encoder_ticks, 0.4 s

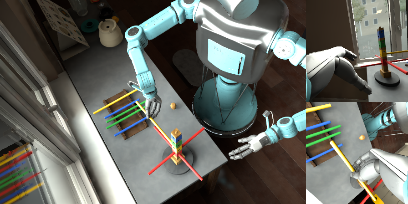R joints 91 32 -75 87 83 -84 -121, 605 -142 886, 67 11 -73, -74 22 -64, 7, tips 16 36 124, 24 58 125, 7 57 126. L joints 31 81 -44 119 122 8 -15, 527 268 895, 40 -64 -65, -87 -4 -49, 96, tips 15 12 123, 21 -106 124, 4 -106 125. Torso joints 214. Base. Camera 1021 340 2094, -35 -37 -86, -58 80 -11
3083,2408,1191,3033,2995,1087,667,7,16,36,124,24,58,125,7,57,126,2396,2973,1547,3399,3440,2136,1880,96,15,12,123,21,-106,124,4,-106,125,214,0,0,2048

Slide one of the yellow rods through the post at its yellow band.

3082,2413,1192,3037,2995,1087,666,0,17,49,120,23,53,123,6,50,122,2395,2973,1548,3398,3438,2136,1881,96,15,12,123,21,-106,124,4,-106,125,214,0,0,2048
